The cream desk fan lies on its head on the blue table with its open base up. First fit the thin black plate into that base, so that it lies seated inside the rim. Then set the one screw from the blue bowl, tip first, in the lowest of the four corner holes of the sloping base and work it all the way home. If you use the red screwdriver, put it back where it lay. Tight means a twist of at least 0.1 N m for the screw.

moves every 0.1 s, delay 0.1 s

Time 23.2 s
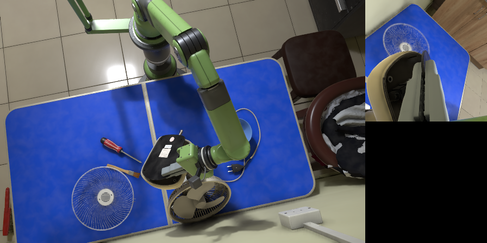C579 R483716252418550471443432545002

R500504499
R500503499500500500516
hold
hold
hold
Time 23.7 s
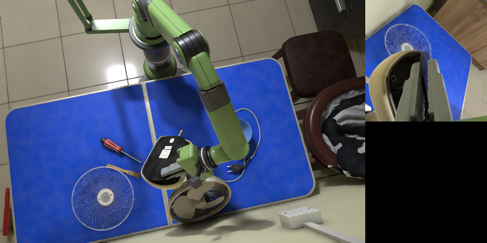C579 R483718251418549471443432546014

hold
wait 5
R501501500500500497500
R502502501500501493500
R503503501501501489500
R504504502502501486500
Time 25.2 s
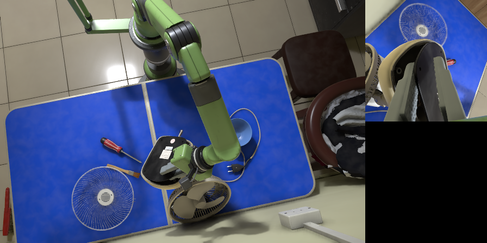C579 R486720252435571475427449545022

R507501501503499484500
R507500501503499485500
R506500501503499486500
R506499501502499487500
R505500500501498489500
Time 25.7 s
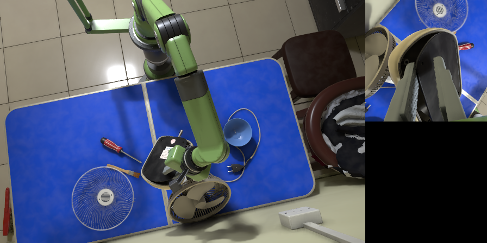C579 R490720252456587478415467541022

R505500500500498490500
R504500500500498490500
R504500500500498490500
R504500499500497490500
R504501498499497490500
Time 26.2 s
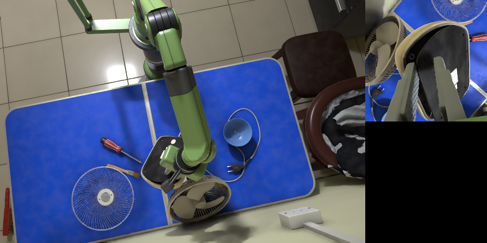C579 R492720253472594478409482538022

R503502498498497490500
R503501498497498492500
R503500499497498494500
R504499499498499496500
R504498499499499498500
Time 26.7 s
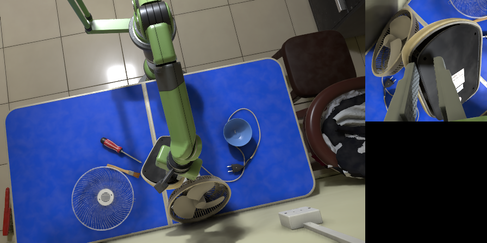C579 R494721252487596474406497535022

R503493501
R502488503
R501486504
R500489503
R500494502
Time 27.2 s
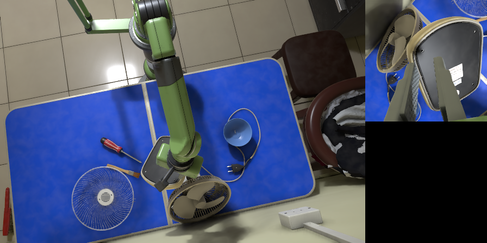C579 R495717252489596473406499534022

hold
hold
R510500505501498500494
R521501510502496499500
R536505518503494499500
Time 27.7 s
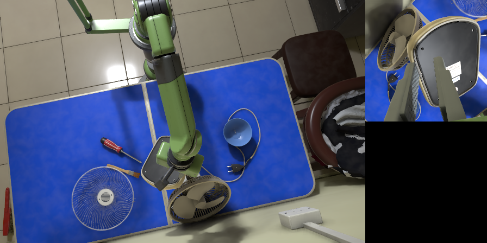C579 R496715253489596473406499533022

R545511522504492499500
R550520525505490499500
R549528525505489499500
R544536524506490499500
R539541523506490499500
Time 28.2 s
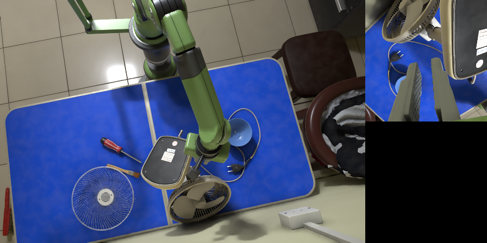C579 R516722264494597478402498520016

R534546522506491499500
R532547522505490499500
R530548522505491500500
R529548522506491500500
R528548522506491499500
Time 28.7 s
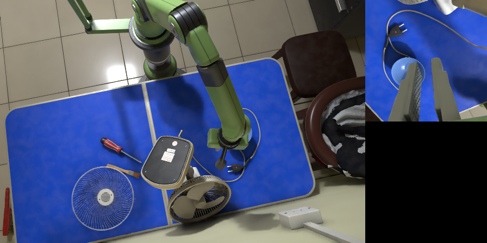C579 R533744275497599487400497504016

R528548522505491499500
R527548523504491499500
R527549524504491499500
R527548524505491499500
R526547523504491499500
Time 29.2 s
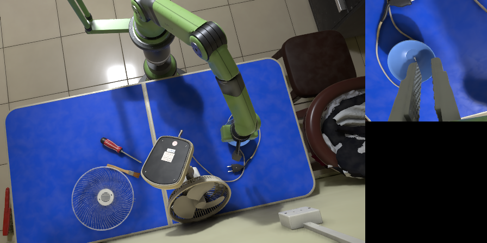C579 R546767286499600495401498489016

R521539520503493499500
R515528515502495499500
R508515508
hold
hold
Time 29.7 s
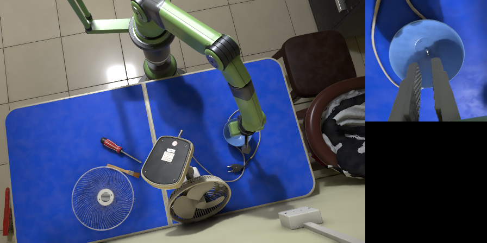C579 R555784294500600500402500478016

hold
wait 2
R500504500
R500510500
R500519500
R500525500
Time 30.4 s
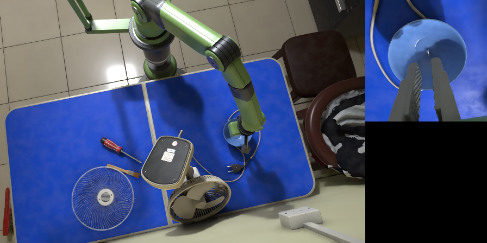C579 R555786294500600500402500478016

R499529500500501500500
R499528500
R500525500
R500519500
R500512500
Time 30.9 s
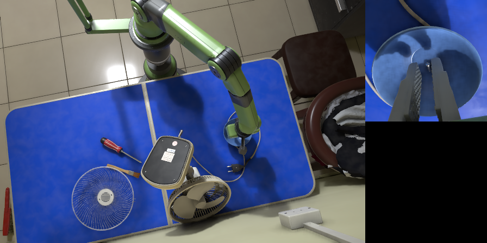C579 R554798294500600500402500479016

R500507500
hold
hold
hold
R499501500500501500495
R499503499500502500484
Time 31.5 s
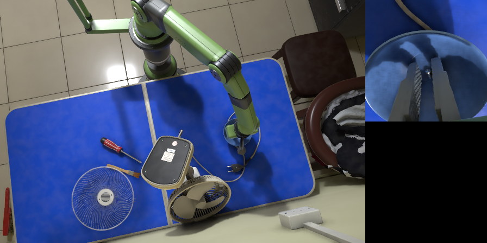C579 R555802294500600500402500479016

hold
hold
hold
hold
hold
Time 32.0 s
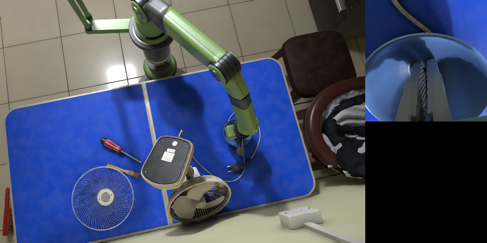C579 R554802294500600500402500481006

hold
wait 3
R500491500
R500481500
R500467500
R499458500500501500500
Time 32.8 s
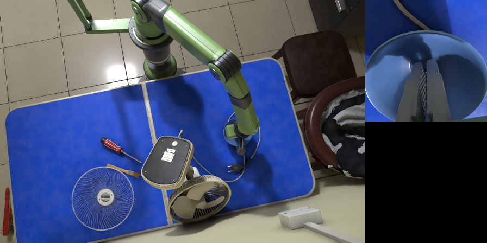C579 R554799294500600500402500481006

R495454497497504502500
R488456495492508504500
R482459493488512506500
R476460492484514506500
R473460491483516506500
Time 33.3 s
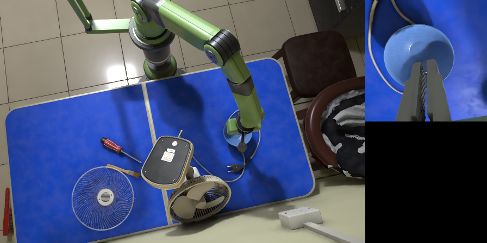C579 R550779293496600491401495490006

R472461492482516506500
R471462493482517506500
R470463494481516505500
R468463495480516504500
R468465496480515504500
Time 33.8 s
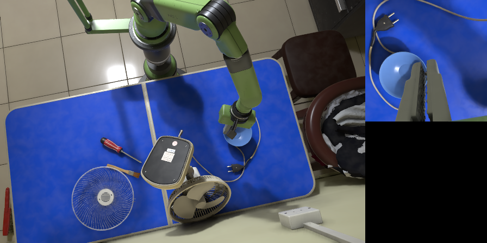C579 R537760289482592465403488519006

R469466497480515503500
R468467497480515503500
R467468498479514502500
R467470499479513502500
R466470499479513502500
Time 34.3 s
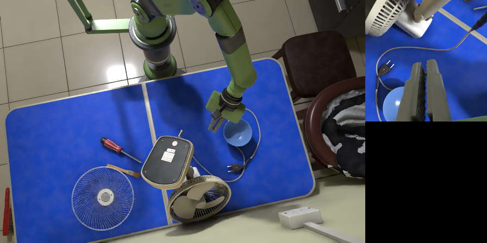C579 R521744287467576443411495545006

R466471499479513502500
R465474498478513502500
R465476497478512501500
R465479495478512501500
R465482493478512501500
